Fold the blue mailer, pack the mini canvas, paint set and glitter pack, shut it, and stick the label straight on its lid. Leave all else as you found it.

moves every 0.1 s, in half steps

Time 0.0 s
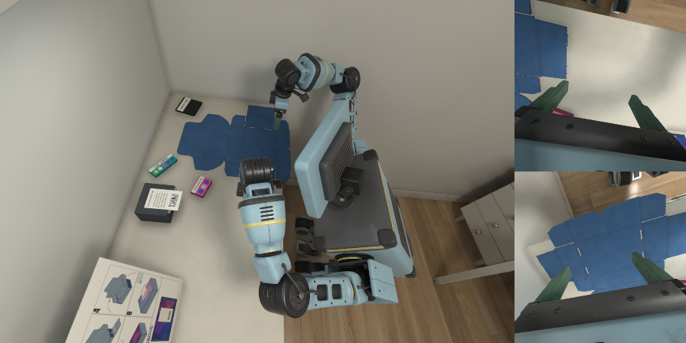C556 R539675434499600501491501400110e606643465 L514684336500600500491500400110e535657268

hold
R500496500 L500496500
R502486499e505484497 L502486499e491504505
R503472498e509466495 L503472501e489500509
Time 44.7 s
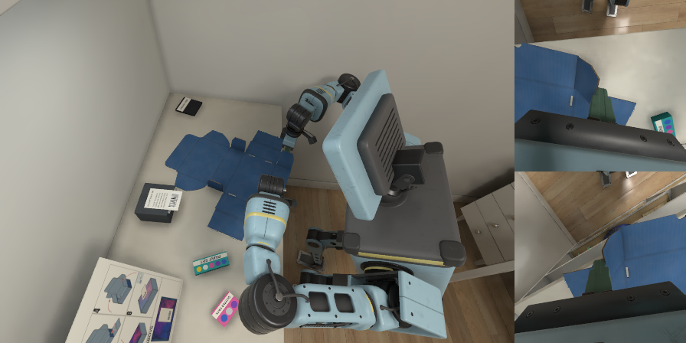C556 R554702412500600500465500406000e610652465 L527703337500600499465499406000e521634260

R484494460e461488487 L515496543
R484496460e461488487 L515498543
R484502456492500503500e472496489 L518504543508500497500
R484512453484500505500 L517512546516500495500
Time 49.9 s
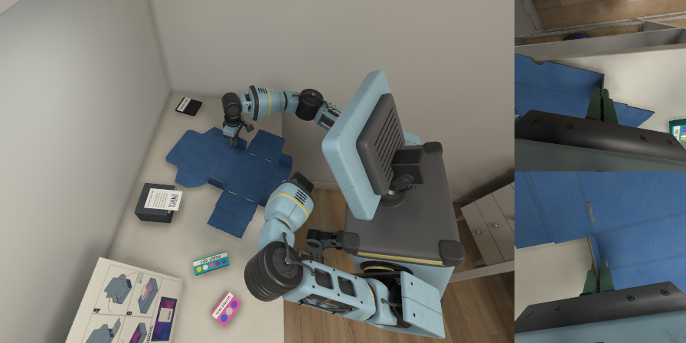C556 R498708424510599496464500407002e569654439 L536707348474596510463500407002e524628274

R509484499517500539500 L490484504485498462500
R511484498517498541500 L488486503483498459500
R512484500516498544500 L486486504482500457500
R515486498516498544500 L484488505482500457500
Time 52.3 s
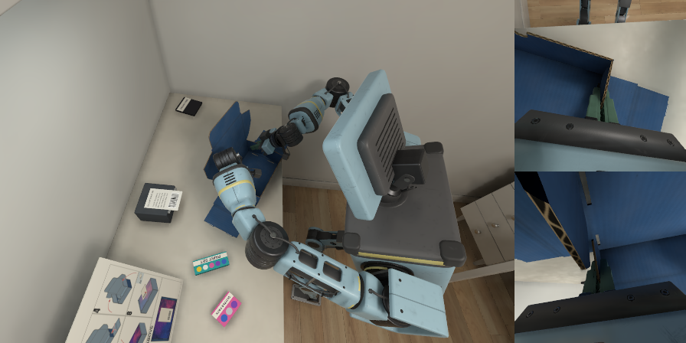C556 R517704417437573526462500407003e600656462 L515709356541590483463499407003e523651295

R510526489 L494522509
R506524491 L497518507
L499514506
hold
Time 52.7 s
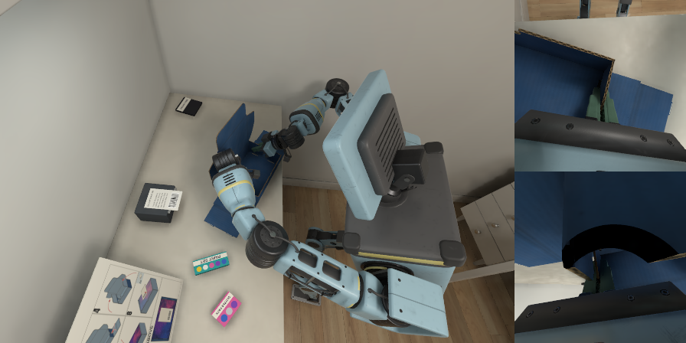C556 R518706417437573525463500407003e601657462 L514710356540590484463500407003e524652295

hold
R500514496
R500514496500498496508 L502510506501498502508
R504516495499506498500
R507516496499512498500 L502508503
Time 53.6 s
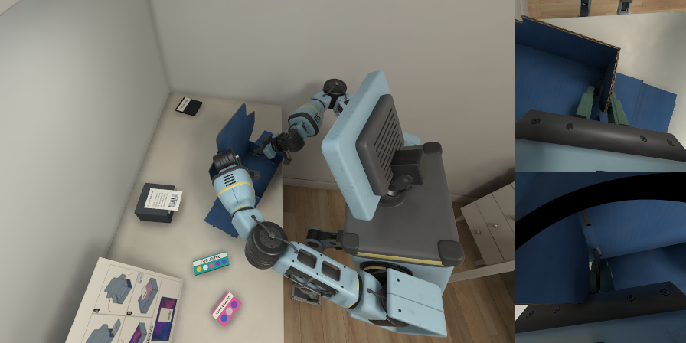C556 R520708416440574529457500410003e598657461 L514711356539591484461500408024e524652295

L492454498505512511500
L494440499508504521500
L496428500513500527500
L496432500514500529500
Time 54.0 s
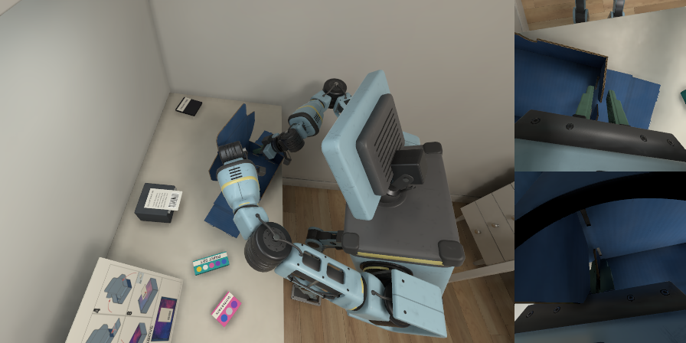C556 R520708416440575529457500410003e598657461 L512699356526596487457500410024e523642290

L491448496514500526500
L481466486512500523497
L462482455508500516500e494476438
L441498426505500511497e491486425
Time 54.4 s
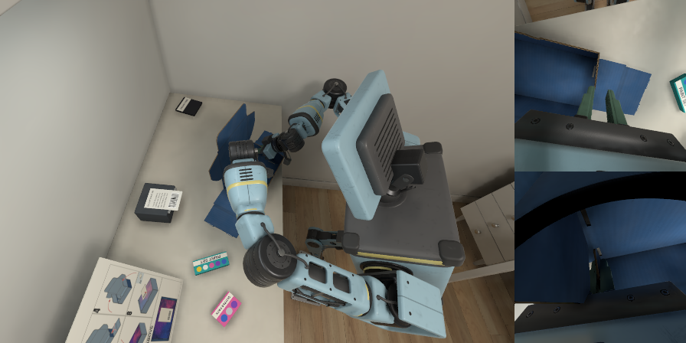C556 R520708416440575529457500410003e598657461 L508690352509600496457500410021e522634279

L427516407504500507500
L425534401504500507497
L428556406503500508500
L440570420502500506497
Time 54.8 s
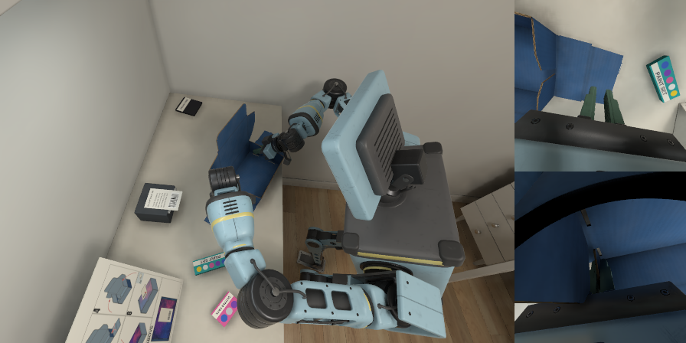C556 R520708416440575529457500410003e598657461 L493697332503600499457500410015e520637261

L454564439502500506500
L465548456500500504497e500518467
L482526479501500502500
L494508494501500502497
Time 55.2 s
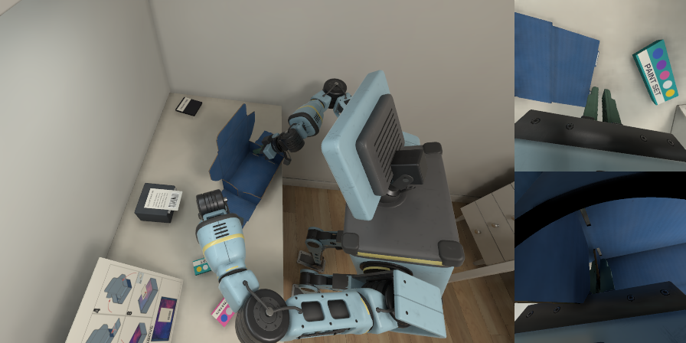C556 R520708416440575529457500410003e598657461 L485708321500600500457500410009e520642253

L500500500
L500500500500500500497
R502512499501498502490 L500502500
L503518505
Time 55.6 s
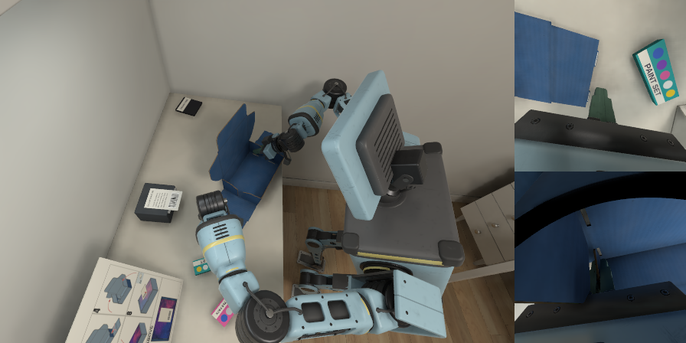C556 R520708416440575529457500410003e598657461 L485708321500600500457500410000e520642253

L505532508
R504514500 L505534508
R506516498 L502526506
R506518498 L502516506
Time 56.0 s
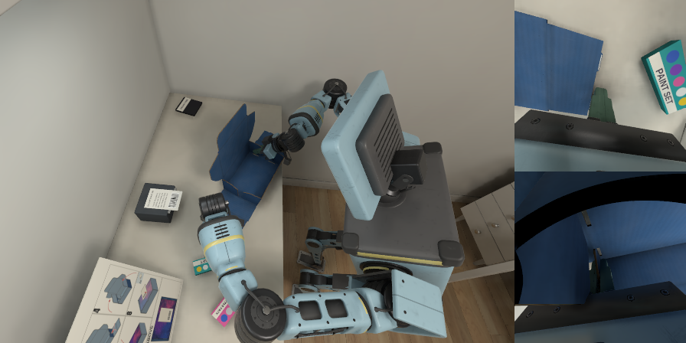C556 R520708416439574528457499410002e598657461 L486714323500600500456500410000e519645254

R508518497502500499500 L503512508
R508520497 L505508511
L508506516
L507506515
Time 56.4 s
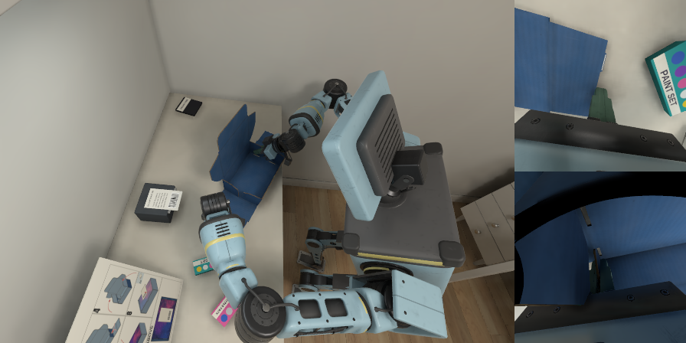C556 R520708415439574528457500410002e598657461 L487714324500600499457499410000e519646255

L507502515
L507492515502502499500
L507480515
L506468517
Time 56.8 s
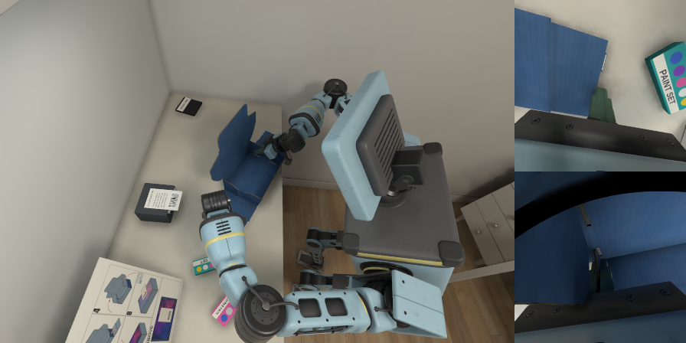C556 R521708415440575529457500410002e598657461 L487713324499600499457498410000e519645256

L508464521
L512464526
L514466529
L515470535
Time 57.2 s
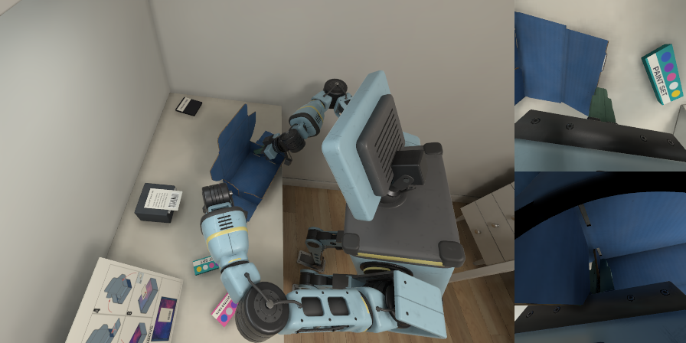C556 R521708415440575529456500410002e599657461 L488705327499600498457498410000e519641258

L517480530505502497500e502488511
L515502498518502491500e503504460
L518526458529500486500
L534546434534500483500
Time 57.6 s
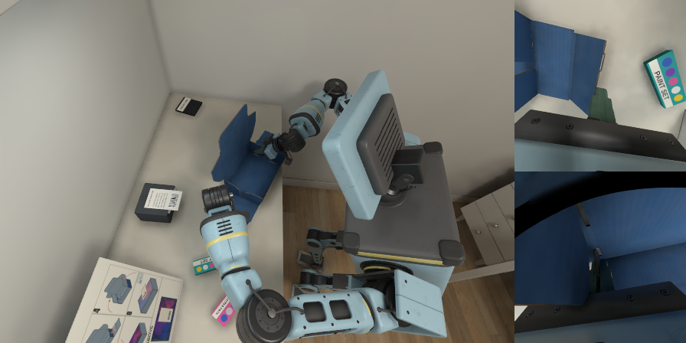C556 R521708415440575528457500410002e599657461 L491704325504600509457510410000e520642250

L546548435534500483500
L535532461521500489500
L513512487
hold
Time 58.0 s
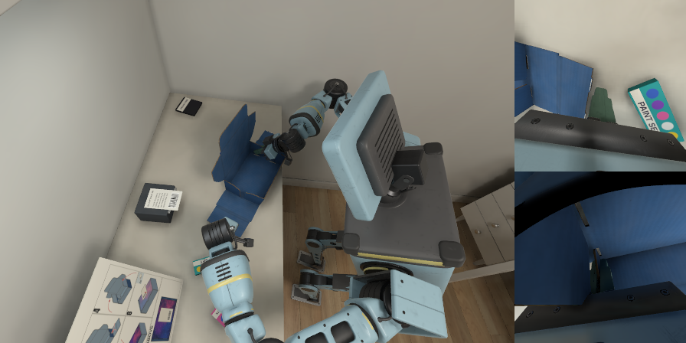C556 R521708415440575529457500410002e599657461 L498711316512596525458527414000e524649233

hold
hold
hold
L497502502
L496502500
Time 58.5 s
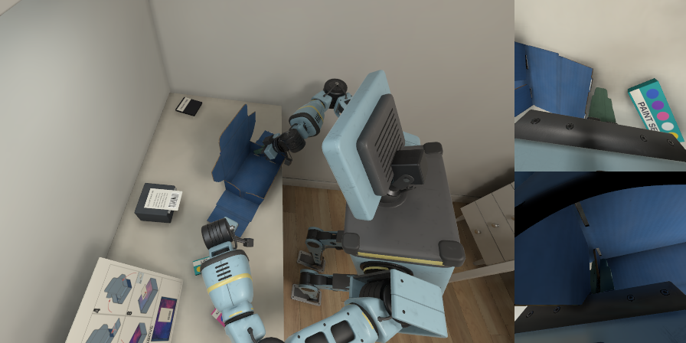C556 R521708415440575529457500410002e598657461 L498711316512596525458527413000e524649233

L496502500
hold
hold
hold
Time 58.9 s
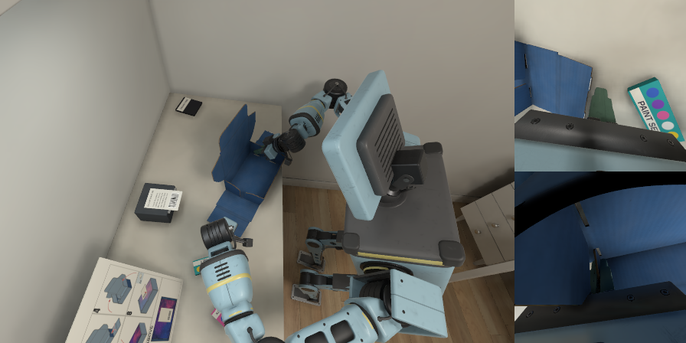C556 R521708415440575529457500410002e598657461 L497711316512596525458527413000e524649233

R500518500 L514512503498498501500
R500516500 L526520507497496502500
R498512501 L523516514
L512504519
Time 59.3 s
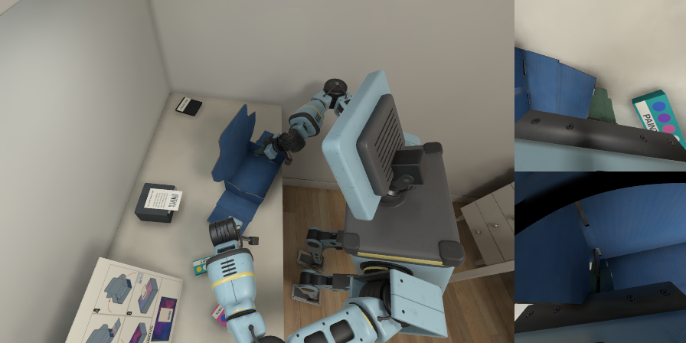C556 R521708415440575528457500410002e598657461 L502714318510597523460525412000e523650233

R497510499 L506490517507500496500
L506476517516500492500
L508472523524500489500e507504481
L512472530529500489500
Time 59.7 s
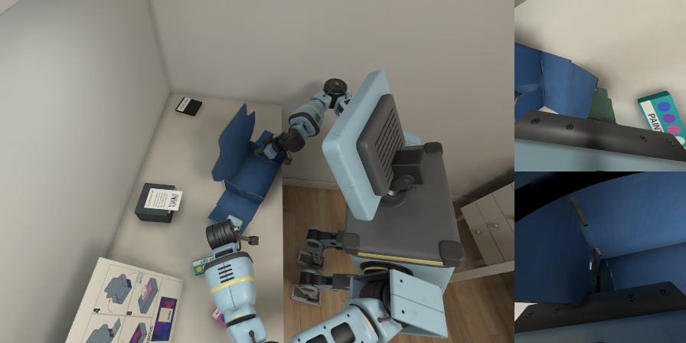C556 R521708416441575529456500410002e598657461 L503709320516593534461537416000e524650231

L518476543527500487500
L523480552521502489500
L524476556517500489500
L525474558517500489526
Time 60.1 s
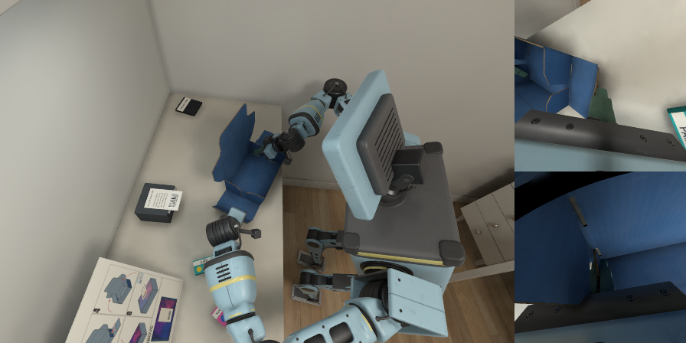C556 R521708416441575529456500410002e598657461 L507704329522586546464551422000e524652232

L521484548520500487500
L517498539523500483540
L513506527524500482534e501534494
L511508524525498484516e504534491
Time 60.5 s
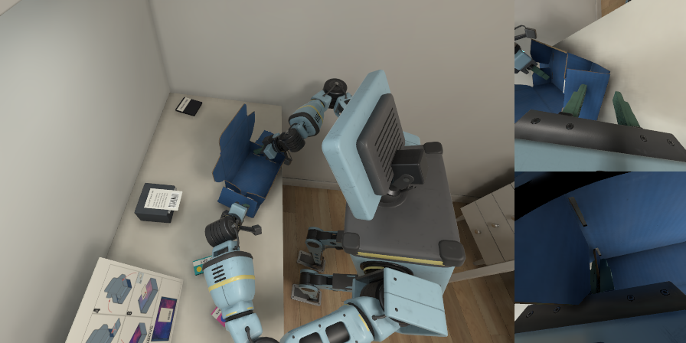C556 R520708415440575529457500410002e598657461 L511702338532573561472568432053e523658234

L514500529523498483500
L517490539515498483500
L522480545500500486500
L523476547481502488508
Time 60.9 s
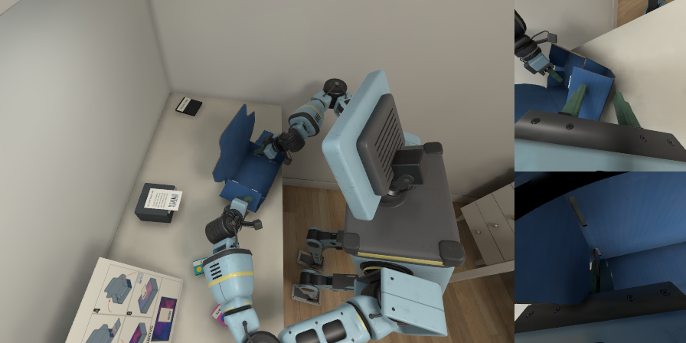C556 R520708415441575529457500410002e598657461 L515699346539565565481575436051e522662236

L525480551456506497500
L526488552437512505504e477412640
L524500553427518508500e492416671
L518514548425520509497e512434684
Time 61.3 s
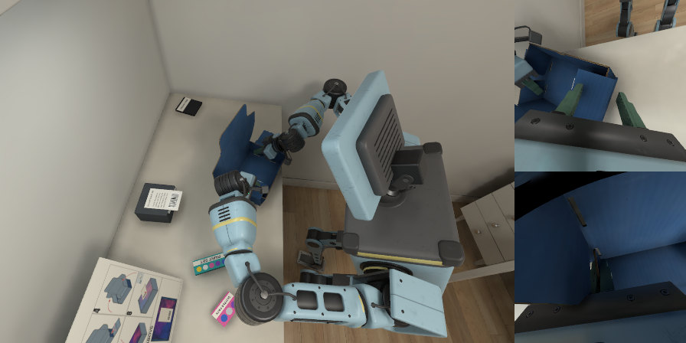C556 R520708415441575529457500410002e598657461 L521697357542587526472540413062e518647263

L510530531436518507500e522470659
L502546511447516503494
L493548497457514499500
L490540492466512498491
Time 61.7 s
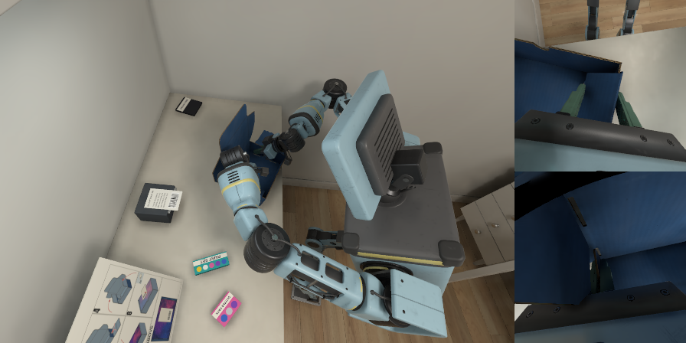C556 R520708415440575529457500410002e598657461 L521705360542590489461507408048e523646291

L491528486479508497500
L489528479487504499490
L487528475491502501490
L486526474492500503490
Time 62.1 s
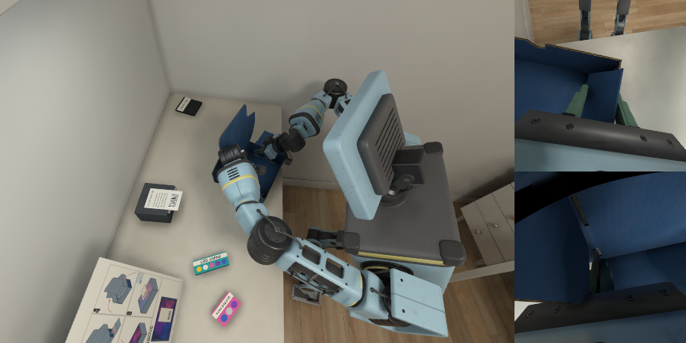C556 R521708415440575527458499409002e598657461 L520706358544588483458503409043e525648296

L487520475492500503490
L488516477492500503490
L489514479493500504490
hold
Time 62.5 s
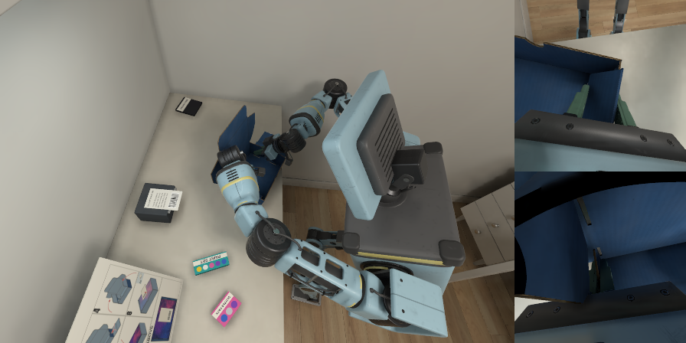C556 R521708414439575526459499409002e598657461 L520707357543589483458503409041e524648295

hold
hold
L492512484494500502490
hold
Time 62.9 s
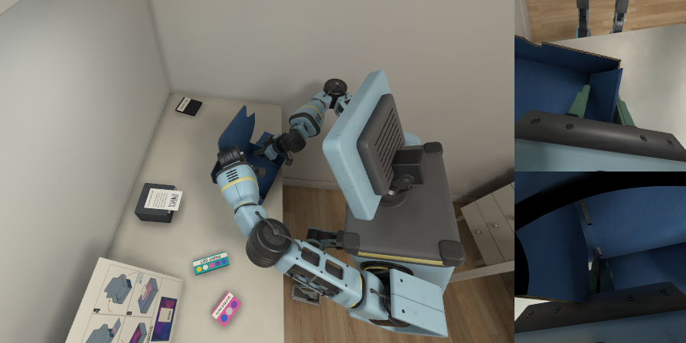C556 R521708414439575526459499409002e598657461 L519707356543589482458502409038e524648295

L493510485494500502490
L493510485494500502490
L494510487494500502490
L493510488496500500490
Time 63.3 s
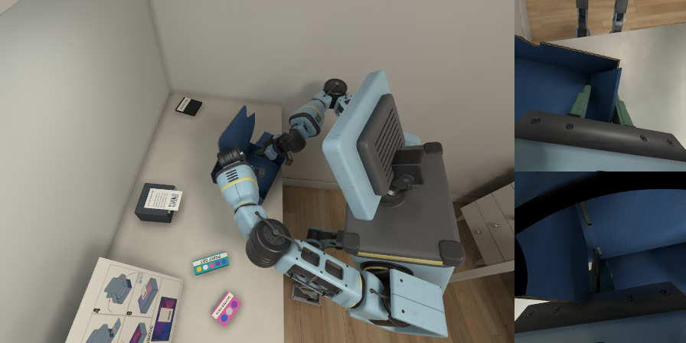C556 R521708414439575526459499409002e598657461 L519707356543588482458502409034e524648295

L493510488496500500490
hold
hold
L495508492497500502490
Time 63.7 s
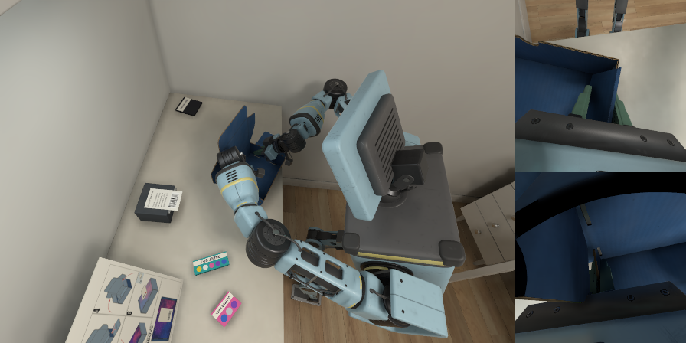C556 R521708414439575526459499409002e598657461 L519707356543588482458502409031e524648295

L495508492
L495508492497500502490
L496508493497500502490
L496508493497500502490
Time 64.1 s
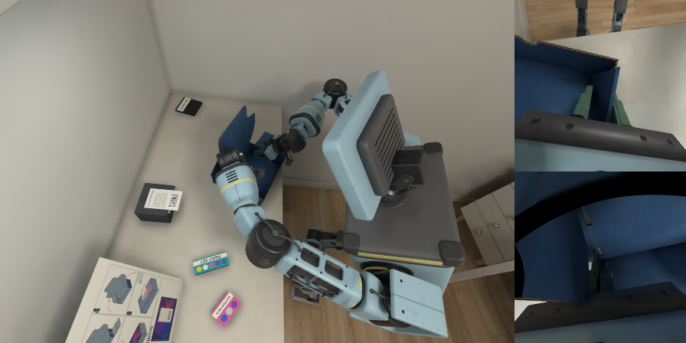C556 R521708414439575527459499409002e598657461 L519707355543588482458502409028e524648295

L496508493496500500490
L497508495496500500490
L497508495497500502490
L498506497497500502490
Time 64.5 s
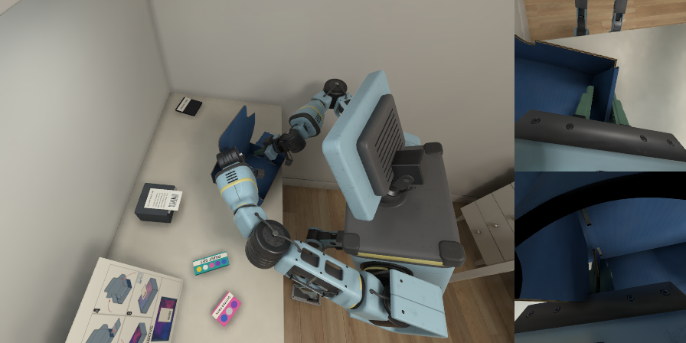C556 R521708414439575527459499409002e598657461 L519707355543588481458501409025e524648294

hold
hold
hold
L499506498498500501490
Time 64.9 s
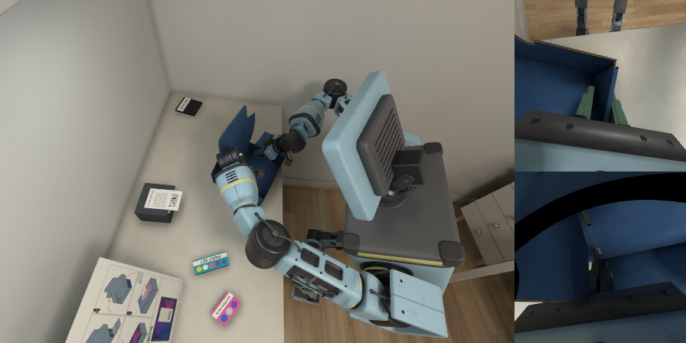C556 R521708414439575527459499409002e598657461 L519707355543588481458501409022e524648294

hold
L499506498498500501490
L499506498498500501490
L499506498498502501490
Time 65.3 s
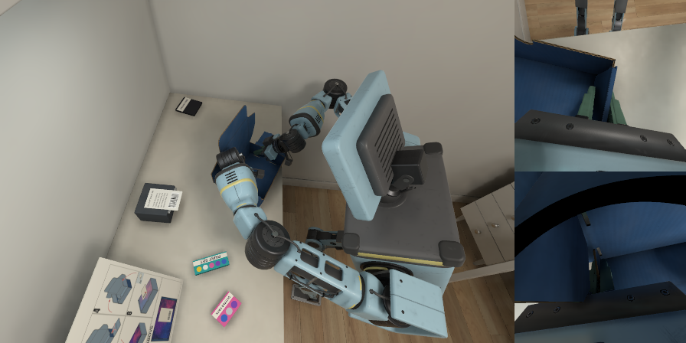C556 R521708414439575527458499409002e598657461 L519708355543588481459501409018e524648294

L499506498497502499490
L500504500497500499491
L500504500498500501492
L501504502498500501494
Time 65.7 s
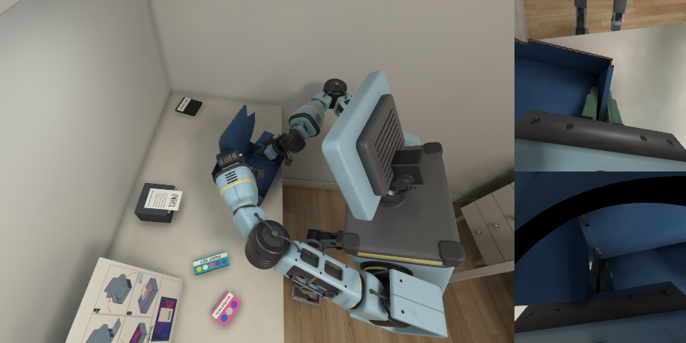C556 R520708415439574528458499409002e598657461 L519708354543588481458500409011e524648294

L499504503500500500494
L499504503500502500495
L501502502500502500495
L501502502498502501495
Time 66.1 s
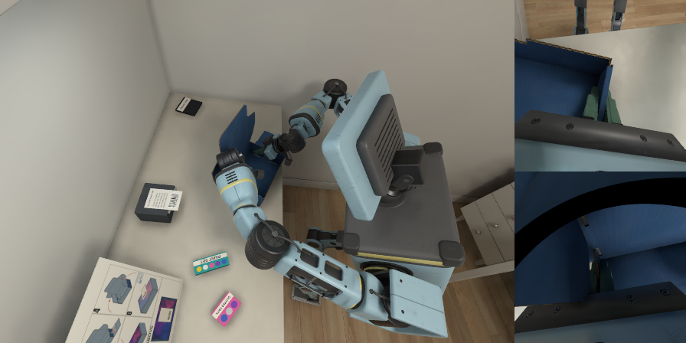C556 R520708415439574528457500410002e598657461 L519708354543588481459500409009e524649294

L501502502498502501495
hold
L499502503500502500500
hold
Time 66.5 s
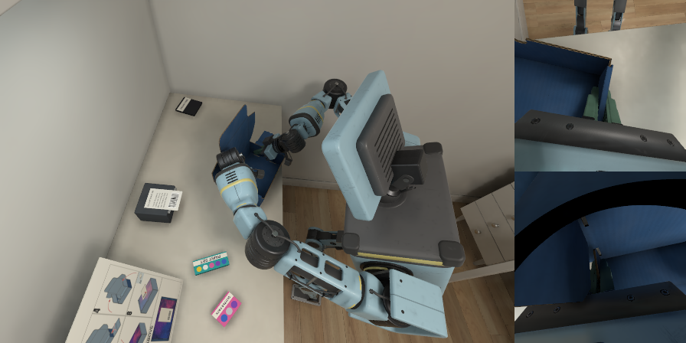C556 R520708415439574528457500410002e598657461 L518708354542588481459500409009e524648294

R500510504500500500507 L500508500500502500507
L502520496
R500510504502502499500 L504532495
L502538496
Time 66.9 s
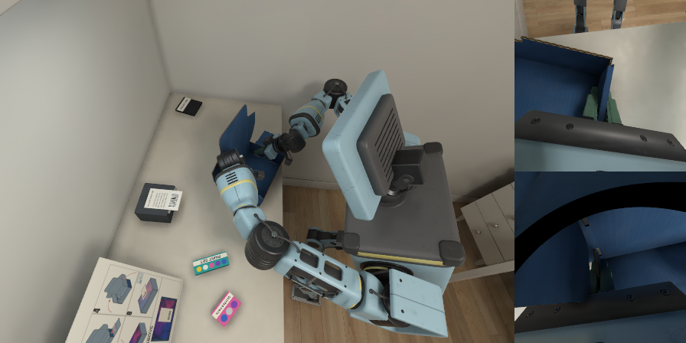C556 R520708415439574528458499409003e598657461 L519710354542589481458500409010e523649294

L501540494
L501544494
L504546495497500495500e499522506
Le500522507
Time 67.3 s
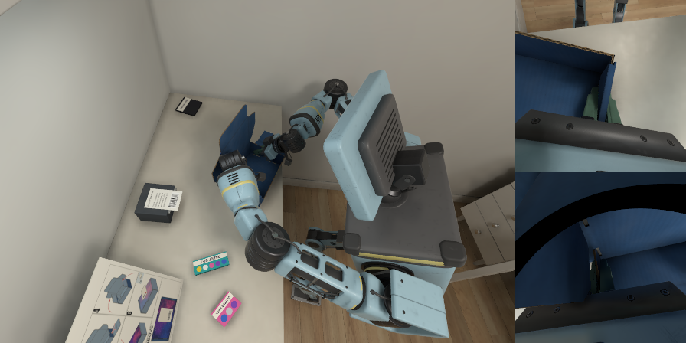C556 R521708415439574528457500409003e598657461 L518711355538591483458500409009e523649293

R502508503501500497522
R508502502500498496500
R515486498497498492500 L507534493
R517460494493498485500 L507526493
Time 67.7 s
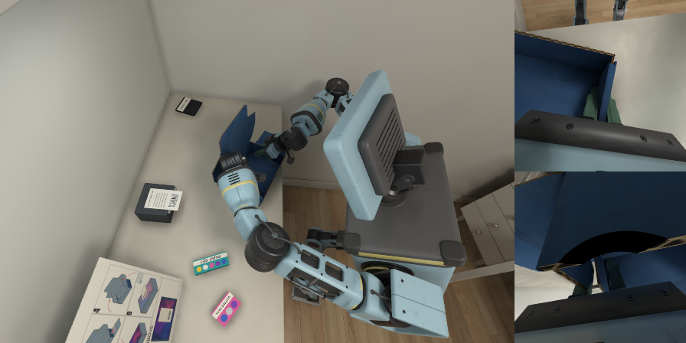C556 R523706415442577526459500409025e600656462 L518712355537591483458500409009e523648293

R518438491491500478500 L507520493
R522428491488500470500
R528432492485500465500e498452494 Le502520511
R528450499485500465500
